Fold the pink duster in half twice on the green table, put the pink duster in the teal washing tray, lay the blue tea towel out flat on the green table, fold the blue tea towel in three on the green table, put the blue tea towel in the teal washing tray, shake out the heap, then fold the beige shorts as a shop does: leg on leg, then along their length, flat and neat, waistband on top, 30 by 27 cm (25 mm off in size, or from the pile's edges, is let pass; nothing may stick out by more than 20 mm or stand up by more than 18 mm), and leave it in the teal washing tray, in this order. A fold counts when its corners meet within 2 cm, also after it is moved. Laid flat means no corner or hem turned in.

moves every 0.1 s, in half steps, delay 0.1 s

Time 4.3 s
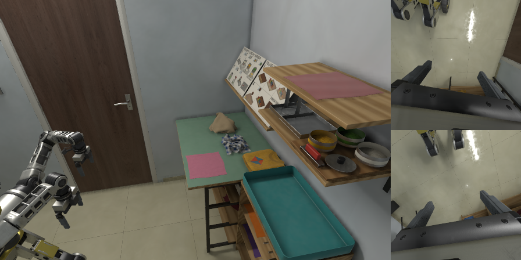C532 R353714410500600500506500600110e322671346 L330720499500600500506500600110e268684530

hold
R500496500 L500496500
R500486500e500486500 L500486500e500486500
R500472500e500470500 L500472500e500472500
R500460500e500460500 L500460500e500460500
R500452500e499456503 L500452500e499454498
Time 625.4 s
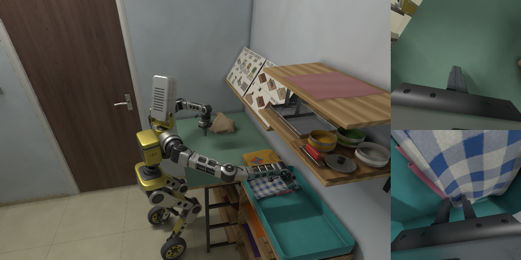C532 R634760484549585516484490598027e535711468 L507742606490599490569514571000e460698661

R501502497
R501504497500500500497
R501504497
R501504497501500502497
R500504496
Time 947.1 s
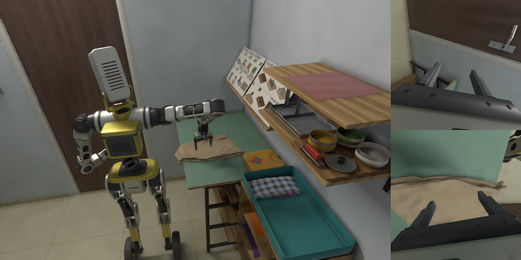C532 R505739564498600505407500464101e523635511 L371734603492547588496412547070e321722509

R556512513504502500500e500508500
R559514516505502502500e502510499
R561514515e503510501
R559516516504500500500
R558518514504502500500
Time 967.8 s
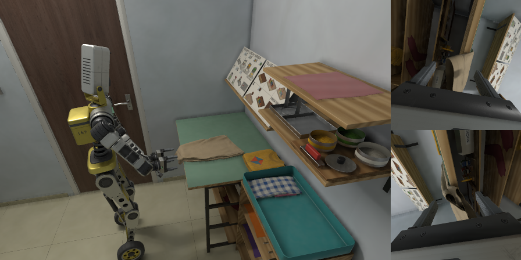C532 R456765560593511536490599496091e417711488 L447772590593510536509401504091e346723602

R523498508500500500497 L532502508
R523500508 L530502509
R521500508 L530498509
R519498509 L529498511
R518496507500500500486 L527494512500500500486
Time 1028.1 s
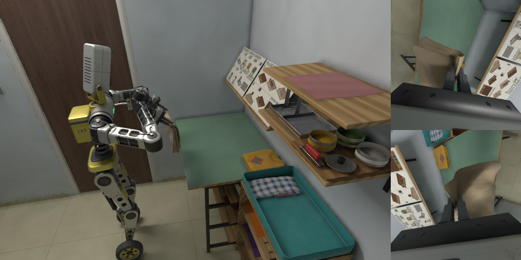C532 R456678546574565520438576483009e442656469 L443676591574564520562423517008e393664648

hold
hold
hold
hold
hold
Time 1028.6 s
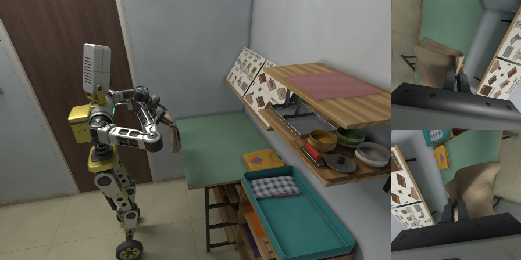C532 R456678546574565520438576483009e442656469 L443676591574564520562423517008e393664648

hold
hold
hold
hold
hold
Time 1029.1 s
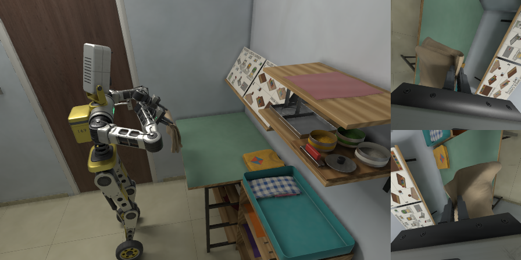C532 R456678546574565520438576483009e442656469 L443676591574564520562423517008e393664648

hold
hold
hold
hold
hold
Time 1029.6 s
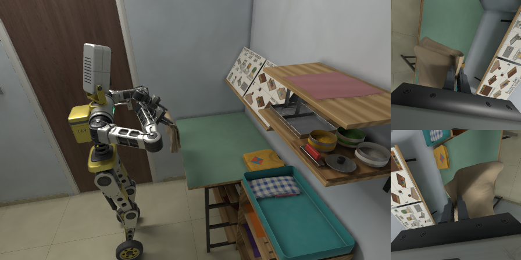C532 R456678546574565520438576483009e442656469 L443676591574564520562423517008e393664648

hold
hold
hold
hold
hold
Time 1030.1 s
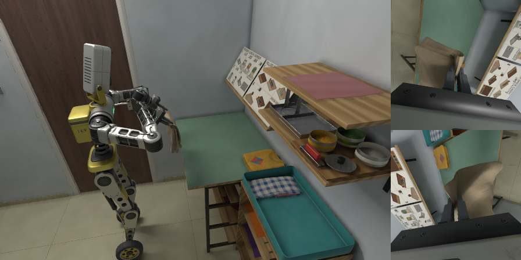C532 R456678546574565520438576483009e442656469 L443676591574564520562423517008e393664648

hold
hold
hold
hold
hold
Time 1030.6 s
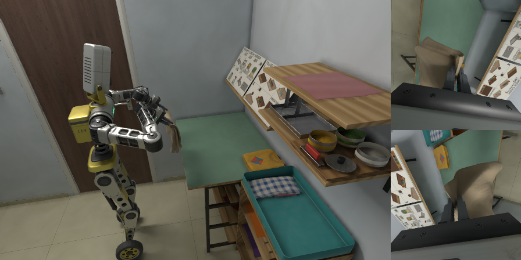C532 R456678546574565520438576483009e442656469 L443676591574564520562423517008e393664648

hold
B501500498
B501500493
B501500485
B502500476
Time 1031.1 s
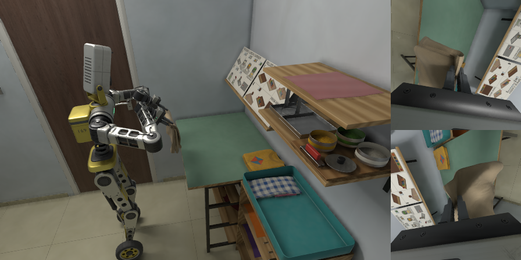C532 R456678544574565519438576483009e442656468 L444677589574564519562424517008e394664647

B503500467
R501500497 L502500499 B504500460
B504500453
B504500447
R499498498 L499498498 B505500441
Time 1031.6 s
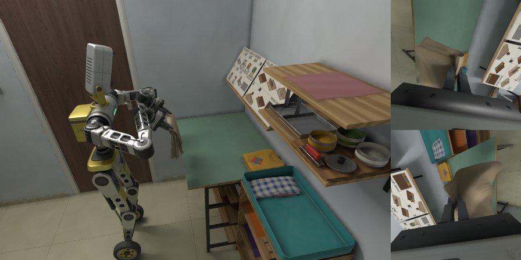C532 R458678528576565508436576493009e433656456 L452677574576564508564424507008e410664640

B506499435
L500500500500502500500 B506499430
R499500498 B506500427
B507500424
R499500498499502498500 L498498501 B507499421
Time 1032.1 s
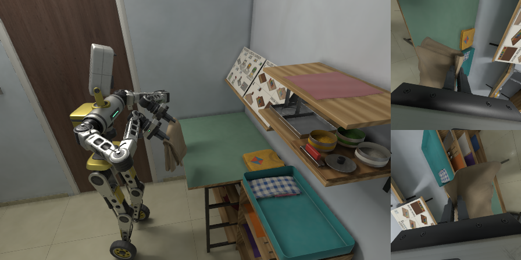C532 R454677499575565488436576510009e413656437 L461677546575564487564424490008e436664621

B507499419
L499498498 B507500418
R498498501 B507500418
B507499419
B507499421
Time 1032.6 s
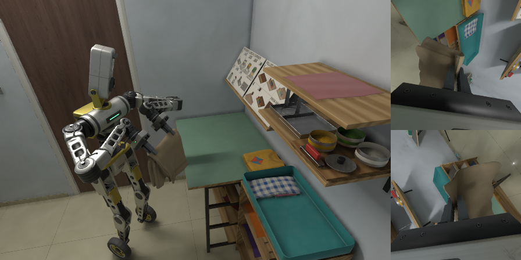C532 R440677468568564465443577529009e382656421 L461676510568564465558424471008e460664589

B506499424
B506500427
R498498501500500500500 B506500431
R500500500 B506500436
B505500442
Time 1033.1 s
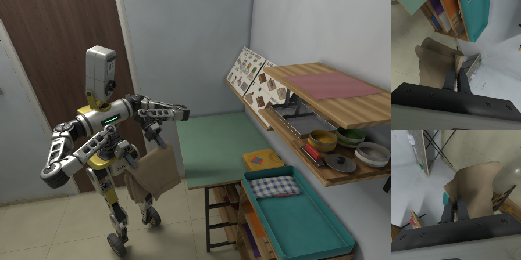C532 R420677444556564447453577544009e350656416 L451676479555565447547424456007e473664554

B504500448
B504499454
B503499461
R500500500 L501500502 B503500469
R501498502 B502500477
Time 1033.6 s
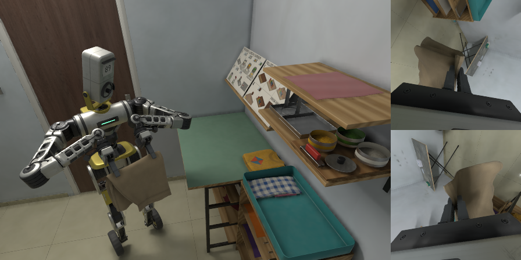C532 R403678432546564438462577552009e329656417 L441676461545565438539424448007e476664530

B501500485
R502500499500500500500 L501498502
L501498502 B503500499
B510500500
B518500500
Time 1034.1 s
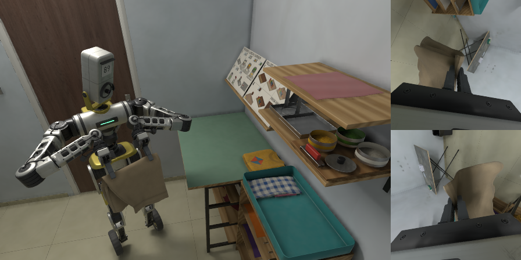C532 R401677430544564437464577553009e324656418 L439676457543564437537423447007e476664524

B526500500
B534500500
B541500500
B547500500
B552500499
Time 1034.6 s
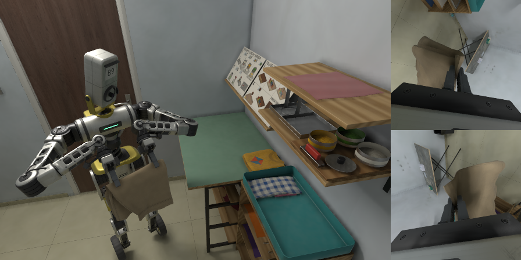C532 R411677415543564437464577553009e333656405 L449676443543564437537424447007e485664511

B557500499
B562500500
B566500500
B568500500
B569500500
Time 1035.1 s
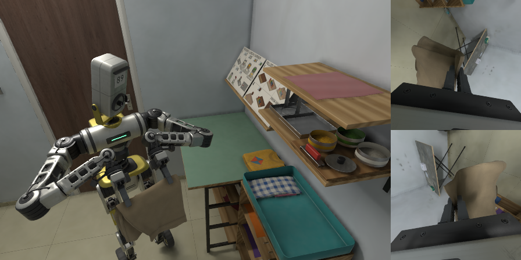C532 R430678388543564437464577553009e351656379 L468676415543564437537424447007e503664484

R498498501 B570500500
B570500499
B569500499
B566500500
B563500500
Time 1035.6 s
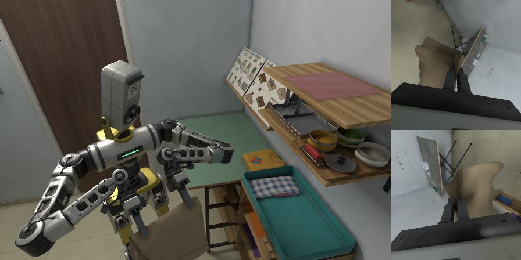C532 R451677356543564437464577553009e372656347 L490676383542565437537424447007e525664452

B560500500
B556500499
B550500499
B543500500
B537500500
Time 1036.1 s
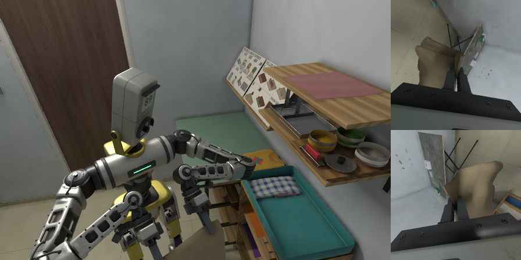C532 R469678330543564437464576553009e390656321 L507677357542565437537424447007e543664426

B530500500
B522500500
B514500500
B506500500
B502500503
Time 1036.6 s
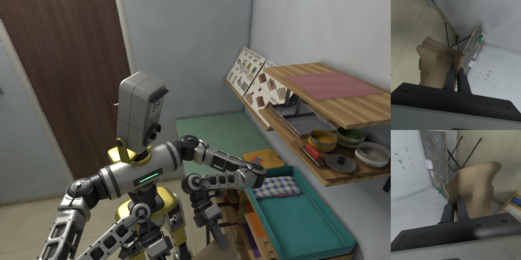C532 R476678320543564437464577553009e399656308 L515676347542565436537424447007e552664414

B503500510
B506500520
R504500498 B509500529
L503500501 B512501537
L501500502499498498500 B514501544
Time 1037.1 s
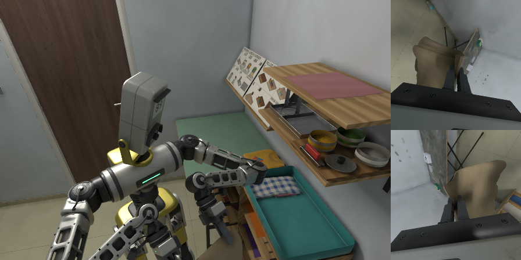C532 R485677321547564440460577551009e407656305 L521676351547564440540424449007e554664418

L503500501 B516501551
R500500500 B518501558
B520501564
R501500502 L501500502 B521501569
B522501573
